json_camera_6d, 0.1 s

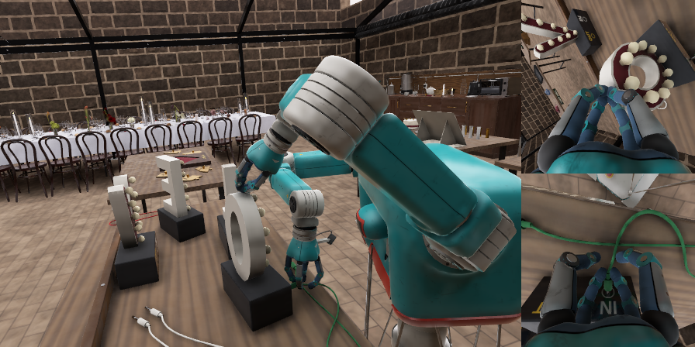R 105 282 841, -3 98 22, -32 20 -93, 20, tips 0 -23 123, 24 0 123, 0 10 123, -10 0 122. L -41 31 760, -55 72 42, 77 25 58, 0, tips 0 5 124, 6 0 124, 0 -6 124, -5 0 122. Base. Camera 546, -8 -96 -27
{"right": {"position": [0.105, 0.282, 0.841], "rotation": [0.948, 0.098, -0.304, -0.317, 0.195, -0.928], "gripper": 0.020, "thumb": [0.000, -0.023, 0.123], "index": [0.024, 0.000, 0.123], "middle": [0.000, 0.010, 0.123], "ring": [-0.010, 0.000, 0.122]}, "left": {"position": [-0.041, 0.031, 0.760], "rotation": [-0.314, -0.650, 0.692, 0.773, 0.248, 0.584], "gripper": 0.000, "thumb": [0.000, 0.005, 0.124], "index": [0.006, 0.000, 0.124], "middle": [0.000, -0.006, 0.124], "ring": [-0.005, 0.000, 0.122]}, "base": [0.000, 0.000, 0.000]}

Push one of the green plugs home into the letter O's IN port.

{"right": {"position": [0.103, 0.282, 0.840], "rotation": [0.948, 0.096, -0.303, -0.316, 0.196, -0.928], "gripper": 0.005, "thumb": [0.000, -0.023, 0.123], "index": [0.024, 0.000, 0.123], "middle": [0.000, -0.001, 0.117], "ring": [0.001, 0.000, 0.116]}, "left": {"position": [-0.041, 0.040, 0.762], "rotation": [-0.321, -0.639, 0.699, 0.778, 0.243, 0.579], "gripper": 0.000, "thumb": [0.000, -0.015, 0.111], "index": [-0.019, 0.000, 0.105], "middle": [0.000, 0.020, 0.105], "ring": [0.019, 0.000, 0.105]}, "base": [0.000, 0.000, 0.000]}
